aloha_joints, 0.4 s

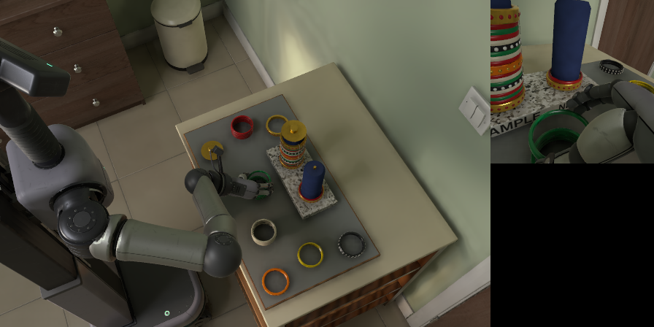R joints 83 37 58 120 11 86 -6, 493 -67 870, 57 35 -74, 59 -81 7, 64, tips 13 0 105, 19 76 106, 5 77 105, -8 34 51. Torso joints 802. Base. Camera 272 -633 2117, 15 45 -88, 92 -39 -5
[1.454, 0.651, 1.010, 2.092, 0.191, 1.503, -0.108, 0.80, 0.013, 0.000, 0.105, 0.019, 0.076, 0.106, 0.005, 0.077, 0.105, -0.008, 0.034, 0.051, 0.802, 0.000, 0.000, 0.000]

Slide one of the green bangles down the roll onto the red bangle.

[1.671, 0.774, 1.129, 2.155, 0.435, 1.466, -0.296, 0.62, 0.013, 0.002, 0.106, 0.020, 0.077, 0.106, 0.005, 0.075, 0.105, -0.008, 0.035, 0.050, 0.802, 0.000, 0.000, 0.000]
